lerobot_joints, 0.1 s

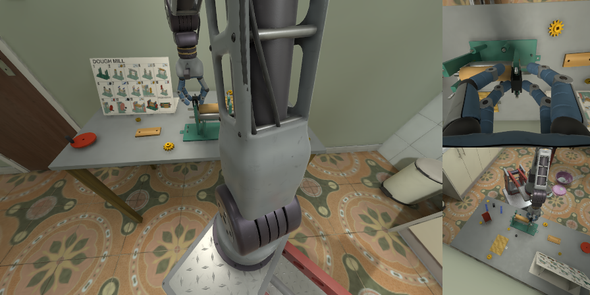R joints 30 11 110 0 58 -72, 712 -229 184, 0 -1 -100, 73 68 -1, 36, tips 18 -26 146, 18 26 147, -18 16 149, -18 -16 150. Torso joints 308. Base. Head -51 47. Camera 291 128 480, 43 -53 -73, -78 -62 0
{"j1.pos": 29.6, "j2.pos": 10.9, "j3.pos": 110.5, "j4.pos": -0.4, "j5.pos": 58.5, "j6.pos": -72.4, "grip.pos": 28, "thumb_x.pos": 18.4, "thumb_y.pos": -26.0, "thumb_z.pos": 146.4, "index_x.pos": 18.4, "index_y.pos": 25.6, "index_z.pos": 146.7, "middle_x.pos": -18.4, "middle_y.pos": 16.2, "middle_z.pos": 149.4, "ring_x.pos": -18.4, "ring_y.pos": -16.0, "ring_z.pos": 149.5, "t1.pos": 307.9, "forward.pos": 0.0, "left.pos": 0.0, "turn_left.pos": 0.0, "pan.pos": -51.4, "tilt.pos": 46.8}

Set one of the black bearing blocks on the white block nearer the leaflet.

{"j1.pos": 29.6, "j2.pos": 11.5, "j3.pos": 111.4, "j4.pos": -0.4, "j5.pos": 57.0, "j6.pos": -72.4, "grip.pos": 28, "thumb_x.pos": 18.4, "thumb_y.pos": -25.4, "thumb_z.pos": 146.2, "index_x.pos": 18.4, "index_y.pos": 25.6, "index_z.pos": 146.5, "middle_x.pos": -18.4, "middle_y.pos": 2.3, "middle_z.pos": 144.9, "ring_x.pos": -18.4, "ring_y.pos": -2.4, "ring_z.pos": 145.0, "t1.pos": 307.9, "forward.pos": 0.0, "left.pos": 0.0, "turn_left.pos": 0.0, "pan.pos": -51.3, "tilt.pos": 46.8}
